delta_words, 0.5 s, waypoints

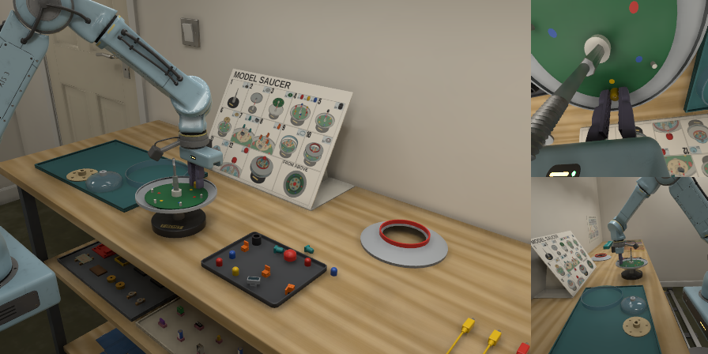R -165 462 1016, -3 100 -3, -73 0 68, 12. Base. Camera 552, 0 41 91, 100 0 0

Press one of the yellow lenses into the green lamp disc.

R down 9 tipnear 2 tipleft 1 close 12
